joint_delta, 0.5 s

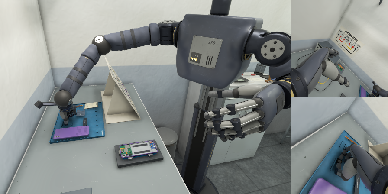R joints 77 42 -123 59 -103 77 -36, 518 -496 -1, 1 0 -100, -45 -89 0, 6, tips 18 32 106, 18 62 107, 7 44 67, -9 40 59, -21 40 54. L joints 3 44 13 139 58 -57 83, 470 202 385, 35 -88 -32, -93 -37 -1, 96, tips 15 12 123, 21 -106 124, 4 -106 125, -13 -107 122, -28 -104 102. Torso joints 813. Base. Camera 805 311 555, -67 -60 -45, -69 73 5

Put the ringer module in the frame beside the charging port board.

R521514500528497515504494t501503499i501496499m500501497r499501499l500501499 L499500501501501500500500 B500500500
